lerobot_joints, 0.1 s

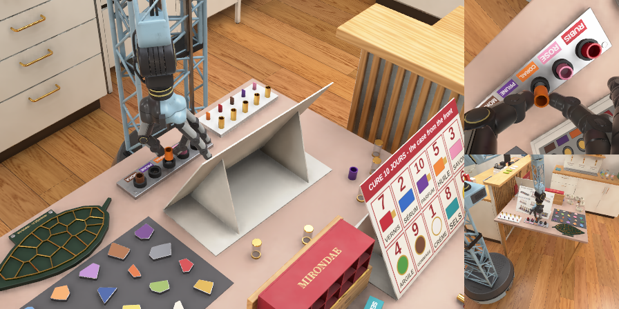R joints 53 61 7 107 -15 13 -85, 474 -436 919, 4 3 -100, 64 77 5, 17, tips 0 -22 175, 30 99 175, 0 19 178, -30 99 175. Torso joints 787. Base. Camera 1418 -1150 1982, -52 52 -68, 69 72 2
{"j1.pos": 53.4, "j2.pos": 60.8, "j3.pos": 7.0, "j4.pos": 106.7, "j5.pos": -15.1, "j6.pos": 13.2, "j7.pos": -85.3, "grip.pos": 11, "thumb_x.pos": 0.0, "thumb_y.pos": -21.6, "thumb_z.pos": 175.3, "index_x.pos": 30.3, "index_y.pos": 99.2, "index_z.pos": 175.0, "middle_x.pos": 0.0, "middle_y.pos": 18.6, "middle_z.pos": 177.6, "ring_x.pos": -30.3, "ring_y.pos": 99.1, "ring_z.pos": 175.1, "t1.pos": 787.3, "forward.pos": 0.0, "left.pos": 0.0, "turn_left.pos": 0.0}

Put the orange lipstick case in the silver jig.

{"j1.pos": 53.5, "j2.pos": 61.4, "j3.pos": 6.9, "j4.pos": 106.3, "j5.pos": -15.2, "j6.pos": 13.0, "j7.pos": -85.4, "grip.pos": 1, "thumb_x.pos": 0.0, "thumb_y.pos": -14.2, "thumb_z.pos": 172.8, "index_x.pos": 30.3, "index_y.pos": 99.1, "index_z.pos": 175.1, "middle_x.pos": 0.0, "middle_y.pos": 8.0, "middle_z.pos": 173.7, "ring_x.pos": -30.3, "ring_y.pos": 99.0, "ring_z.pos": 175.1, "t1.pos": 787.3, "forward.pos": 0.0, "left.pos": 0.0, "turn_left.pos": 0.0}
